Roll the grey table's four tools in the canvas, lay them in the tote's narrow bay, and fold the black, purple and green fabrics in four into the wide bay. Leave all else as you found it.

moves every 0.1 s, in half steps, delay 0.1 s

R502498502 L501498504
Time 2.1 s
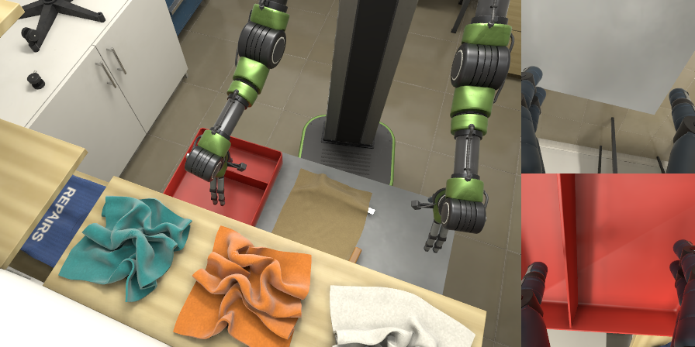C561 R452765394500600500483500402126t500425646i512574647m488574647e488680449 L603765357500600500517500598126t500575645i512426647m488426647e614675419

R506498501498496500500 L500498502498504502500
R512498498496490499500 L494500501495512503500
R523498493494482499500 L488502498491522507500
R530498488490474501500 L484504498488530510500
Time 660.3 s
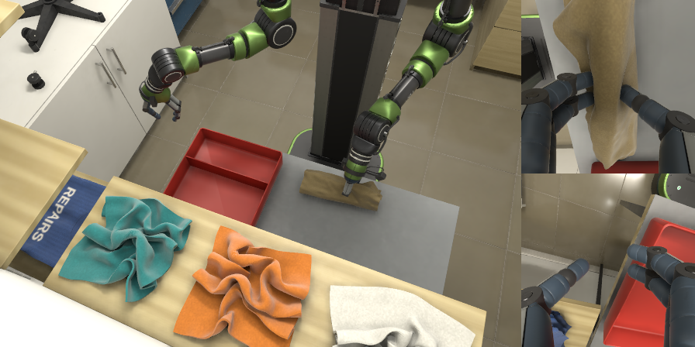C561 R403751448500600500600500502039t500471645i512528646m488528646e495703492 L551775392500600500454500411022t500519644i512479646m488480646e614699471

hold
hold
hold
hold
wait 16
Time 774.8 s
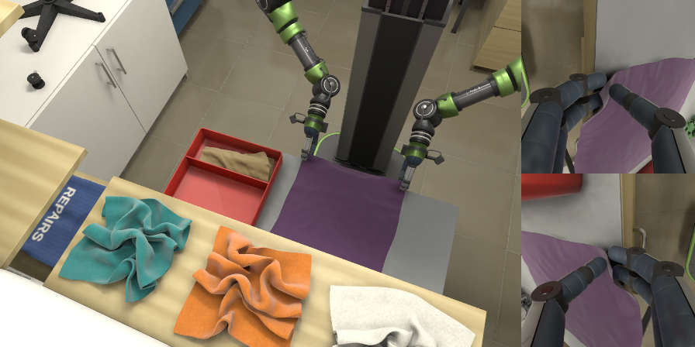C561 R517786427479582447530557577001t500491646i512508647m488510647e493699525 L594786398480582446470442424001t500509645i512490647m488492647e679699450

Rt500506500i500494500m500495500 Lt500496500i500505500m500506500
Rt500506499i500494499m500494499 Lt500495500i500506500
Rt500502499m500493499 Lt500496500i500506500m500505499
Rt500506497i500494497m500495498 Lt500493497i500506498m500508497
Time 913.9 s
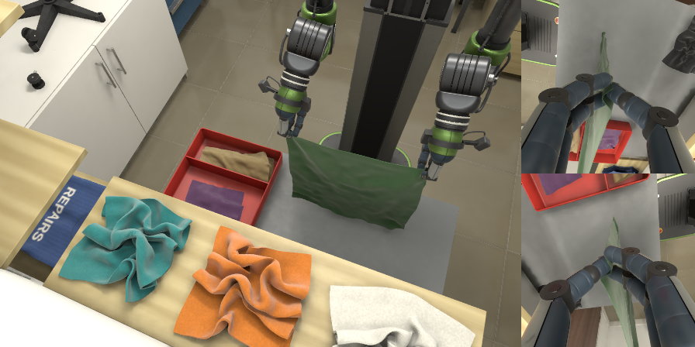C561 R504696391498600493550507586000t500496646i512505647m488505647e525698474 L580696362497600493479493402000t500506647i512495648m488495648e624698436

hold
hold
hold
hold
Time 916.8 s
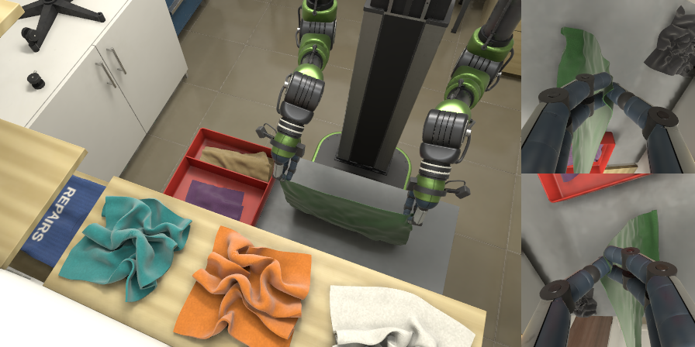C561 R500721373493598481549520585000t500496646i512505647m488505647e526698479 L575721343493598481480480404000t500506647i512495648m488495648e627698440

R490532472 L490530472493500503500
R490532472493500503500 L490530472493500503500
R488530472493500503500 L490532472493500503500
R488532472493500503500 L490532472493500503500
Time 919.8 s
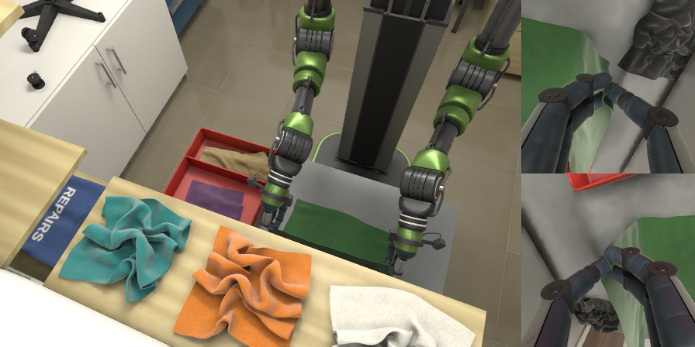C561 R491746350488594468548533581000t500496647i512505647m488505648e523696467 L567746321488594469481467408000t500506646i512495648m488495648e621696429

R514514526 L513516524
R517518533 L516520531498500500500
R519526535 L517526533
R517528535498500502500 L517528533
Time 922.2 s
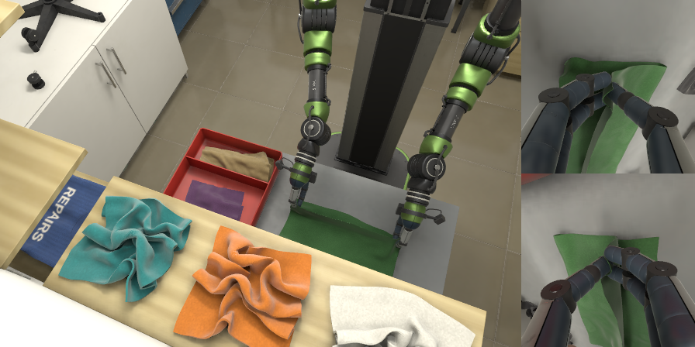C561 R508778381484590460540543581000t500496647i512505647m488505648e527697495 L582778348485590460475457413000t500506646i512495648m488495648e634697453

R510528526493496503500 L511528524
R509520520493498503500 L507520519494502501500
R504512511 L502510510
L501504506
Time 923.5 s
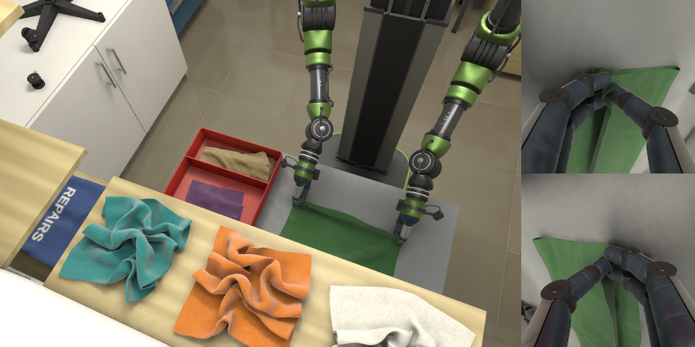C561 R510786385482588455537548580000t500497646i512504647m488505648e526697496 L584785353483588455474452416000t500505646i512495648m488496648e636697455

R504508513494500501500i500486493 L504508511496500501500t500482490
Rt500512493i500491495m500490495 L503504508496500501500t500488493i500511494m500510494
Rt500500497i500499498m500499498 L501500506t500498497i500502497m500501497
Rt500493499i500505499m500505499 Lt500506499i500495499m500494499
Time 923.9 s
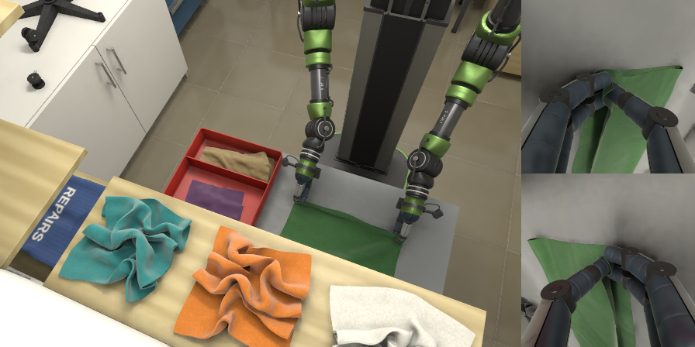C561 R511787387482586452536551578000t500497646i512504647m488505648e526697497 L585787355482586452474449418000t500505646i512495648m488496648e636697455

Rt500492500i500506500m500506500 Lt500507500i500494499m500493499
Rt500492500i500507500m500506500 Lt500507501m500494500
Rt500496500i500504500 Lt500503500
R502498502t500499500i500501500m500501500 Lt500501500i500499500m500499500
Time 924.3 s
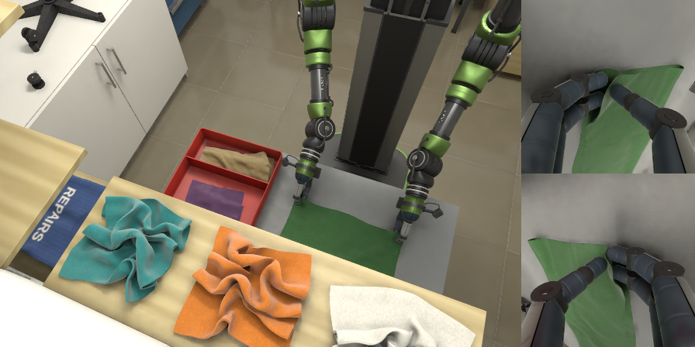C561 R511787387482586452536551578003t500489645i512509646m488510647e526697497 L585787355482586452474448418004t500511645i512490646m488490646e636697455

Rt500498500i500503500m500503500 Lt500502500i500497500m500497500
Lm500498500
R500496502t500495500i500505500m500505500 L502496502t500505500i500495500m500495500
R500494502502500500500 L502494500502500498500
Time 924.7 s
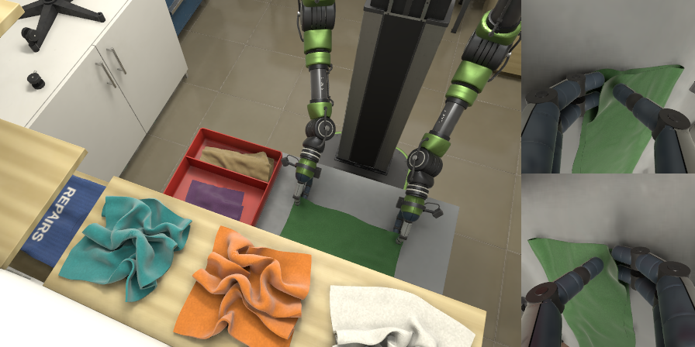C561 R511787387482586452536551578010t500486645i512513646m488513647e526697497 L585787355482586452474449418010t500514645i512487646m488487646e636697455

R500492500504500499500t500496500i500504500m500504500 L502492500504500499500t500504500i500496500m500496500
R500492502t500496500i500504500m500505500 L502492500504500499500t500504500i500495500m500495500
R501492504504500499500t500496500i500504500 L501492504504500499500t500505500
R502492510506500499500t500495500i500505500m500505500 L503492508504500499500t500505500i500495500m500495500
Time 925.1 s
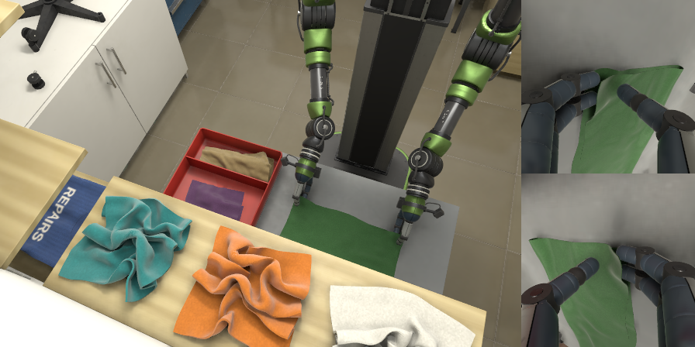C561 R511786387482587454536550579019t500481645i512518646m488518647e526697498 L585786355482587454474451417020t500519645i512482646m488482646e637697456

R504490513506500499500t500496500i500504500m500504500 L504490513507500497500t500504500i500496500m500496500
R504488515508500497500t500494500i500507500m500506500 L506488513508500497500t500506500i500494500m500494500
R504486511511500496500t500495500m500505500 L502486512511500496500
R505484509515502494500i500504500 L502486512513500496500
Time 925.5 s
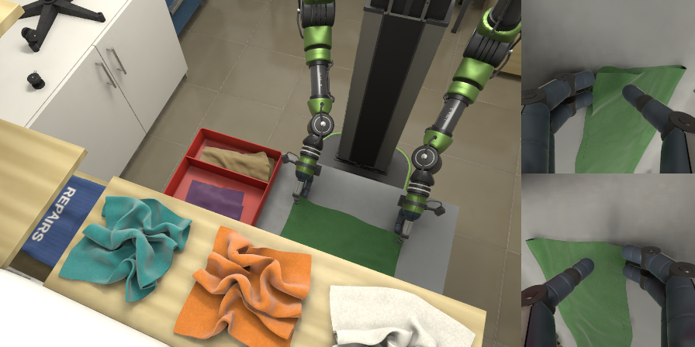C561 R511785389483589458537545581031t500475645i512523646m488523647e526697500 L586784357484589458473455415031t500525645i512477646m488477646e638697458

R507484509517502492500 L500486512515498494500
R507484509517502492500 L501486510517498494500
R505482505522502491500 L499484510521498493500
R504482499524502491500 L497484508523500493500
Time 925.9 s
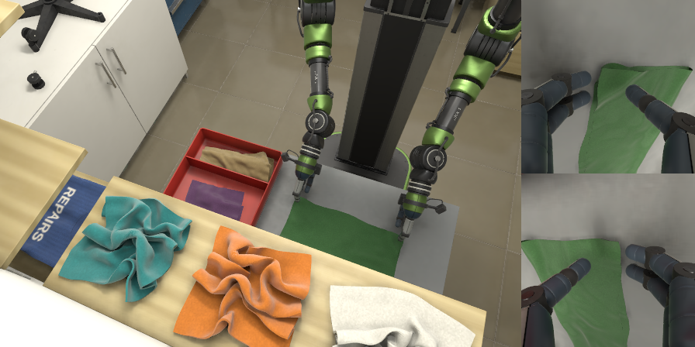C561 R512782391487594467540535585036t500473645i512526646m488526647e526696501 L586782358487593466473464411036t500527645i512474646m488474646e638696459

R502482484526502490500 L492484503525500492500
R500486474524502489500 L489486494525500492500
R495488463524504489500 L484488485525500492500
R494490459524504489500 L483488481525498492500
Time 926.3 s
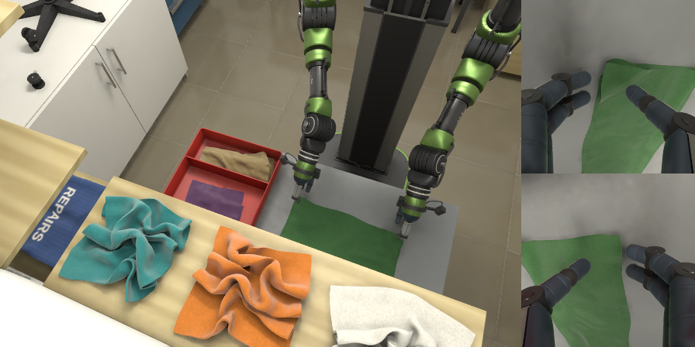C561 R512779388493598481543520588036t500473645i512526646m488526647e527697496 L585779359492598480472479406036t500527645i512474646m488474646e637697456

R492488456524504491500 L483488479525498492500
R494488459524504491500 L483488479525498492500
R495490467519504493500 L486490484521500493500
R498492475513502494500 L490492488515500494500
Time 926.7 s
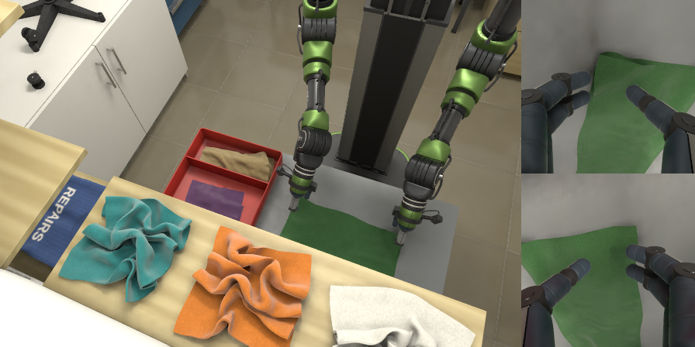C561 R511778381498600496546505589036t500473645i512526646m488526647e526698483 L582778355498600495472495404036t500527645i512474646m488474646e631698447

L497494495
hold
R500498502
hold
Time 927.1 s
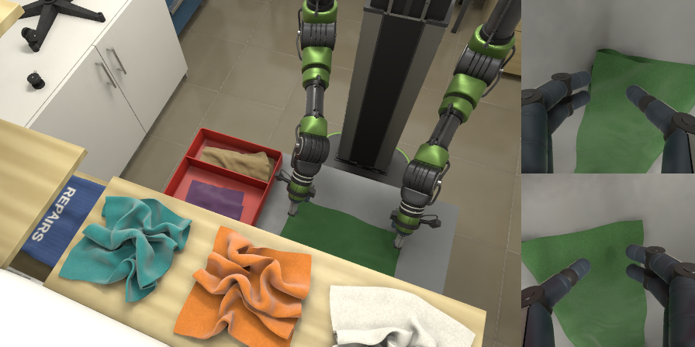C561 R511777378500600500547500588036t500473645i512526646m488526647e526698477 L581777354500600500472500404036t500527645i512474646m488474646e629698443

hold
L500500500
hold
L500500500
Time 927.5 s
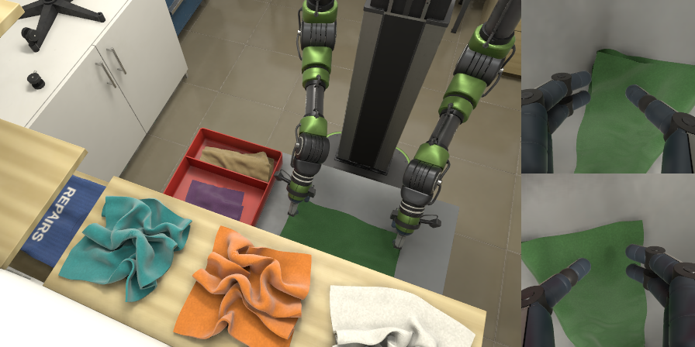C561 R511777378500600500547500588036t500473645i512526646m488526647e526698477 L581777354500600500472500404036t500527645i512474646m488474646e629698443

R500500502 L500500500
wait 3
L500498500
R500498502
Re500514502 L500496502e500514500
R500496502e501526504 Le501526504
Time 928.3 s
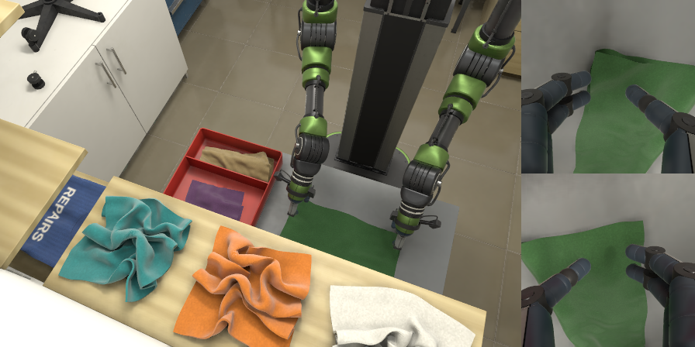C561 R511777378500600500547500588036t500473645i512526646m488526647e526698477 L581777354500600500472500404036t500527645i512474646m488474646e628698442

Re501538506 Le503538507
Re501542506 Le503542507
R502498502e501544506 Le503544505
Re501546504 Le501546504
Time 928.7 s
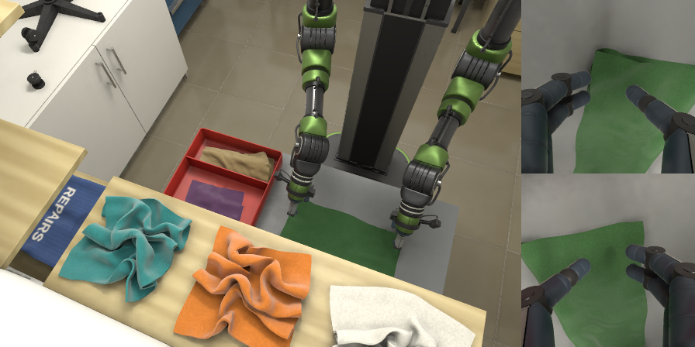C561 R510777378500600500547500588036t500473645i512526646m488526647e526703478 L581777354500600500472500404036t500527645i512474646m488474646e629703444

Re500544502 Le502544502
Re500542502 L500500500e500540500
R500500502e500534500 Le500534500
Re500526498
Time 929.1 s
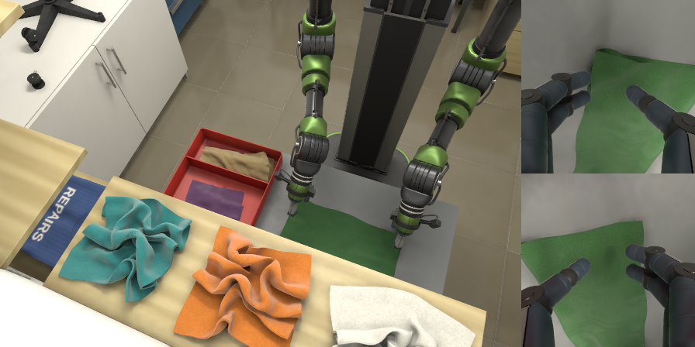C561 R511777378500600500547500588036t500473645i512526646m488526647e526711480 L581777354500600500472500404036t500527645i512474646m488474646e630711445

L502500502
R502500502
hold
hold
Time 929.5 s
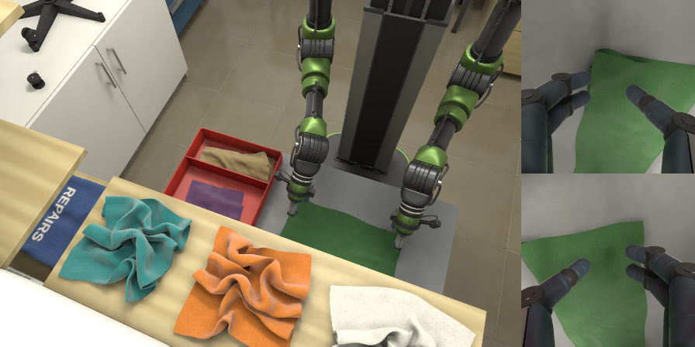C561 R510777378500600500547500588036t500473645i512526646m488526647e526714480 L581777354500600500472500404036t500527645i512474646m488474646e630714445

hold
R501502496502502500500 L498502500502500498500
R499504490504504499500 L498506500506500499500
R499508482507504497500 L494510499508500497500
R498512475509504495500 L494512499510500498500
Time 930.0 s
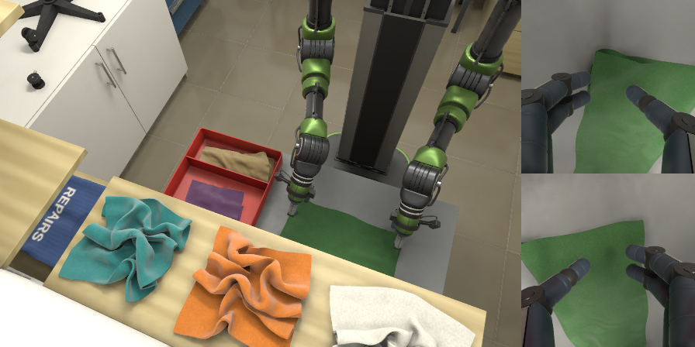C561 R511778378500600501548499588036t500473645i512526646m488526647e526714479 L581778354500600501472501404036t500527645i512474646m488474646e629714444

R498514471511506494500 L492514499512500498500
R498512471511506494500 L492514499512500498500
R498512471509506495500 L492514499513500496500
R500512474509506495500 L494516499511500496500
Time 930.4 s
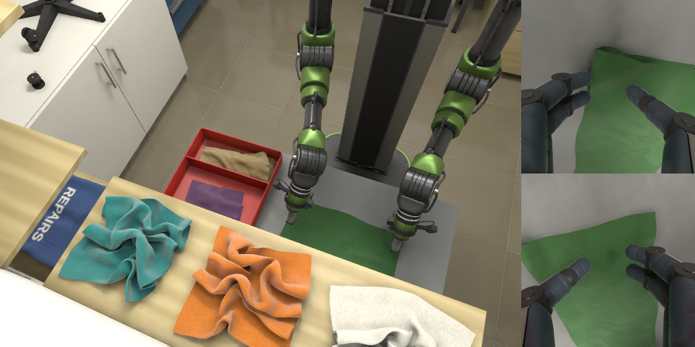C561 R510780373504600507550492586036t500473645i512526646m488526647e525713470 L579780353502600508472509404036t500527645i512474646m488474646e627714440

R500512474509506495500 L494516499510500498500
R500512474509506495500 L496518501510500498500
R499518478507504495500 L496518499
R498522484505504497500 L498518502
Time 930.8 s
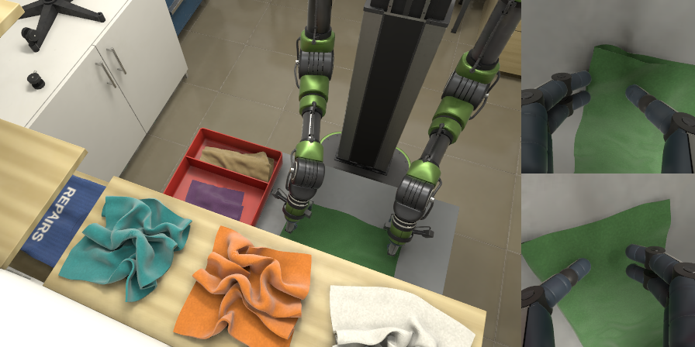C561 R510782368508599512553485584036t500473645i512526646m488526647e524712461 L578783353504599515472516405036t500527645i512474646m488474646e624714435

R499520494 L500516502
R500514498 L500510502
R500510502500500500500 L500508502
R500506502
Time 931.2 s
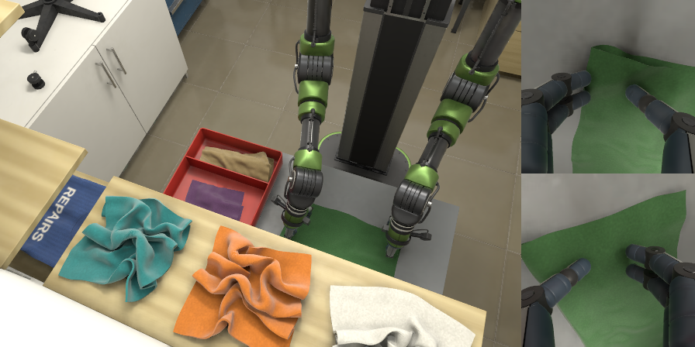C561 R510786366509598515554483582036t500473645i512526646m488526647e523710457 L578786353505598517473518405036t500527645i512474646m488474646e624714434

R500506502 L500504502
L500504502
R502504500 L502504502
L502504502
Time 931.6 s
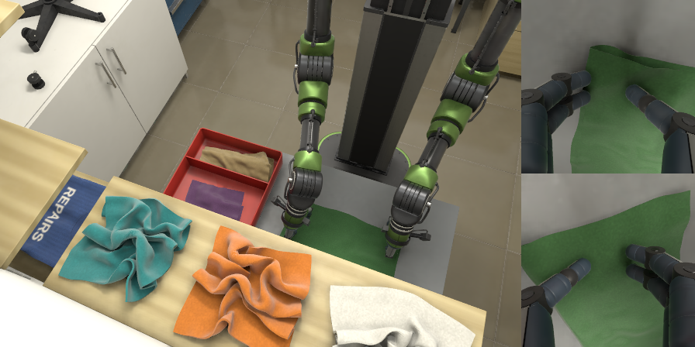C561 R510787366509598515554483582036t500473645i512526646m488526647e523710456 L578787353505599517472517405036t500527645i512474646m488474646e623714434

R502502502
hold
hold
R498502498t500499501 L502502510
R497502493 L503502519502498498500
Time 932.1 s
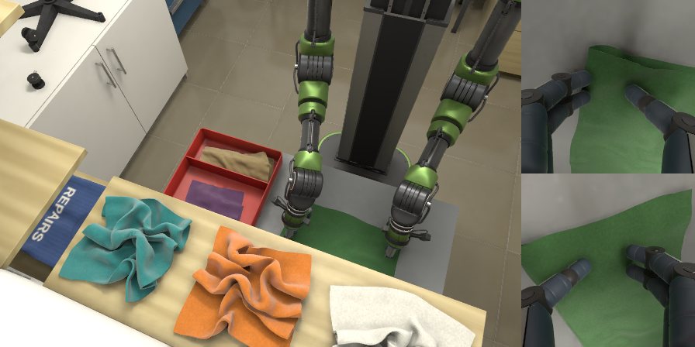C561 R510788366509599514554483582035t500473645i512526646m488526647e523710456 L578787353505599516472517405035t500526645i512474646m488474646e623714434

R498502488502498500500 L502502527t500501501
R498502486t500497501 L502502529t500501501
R498502484500496500500t500496501 L501504533502498500500t500501501
R496502483t500495501 L501504535
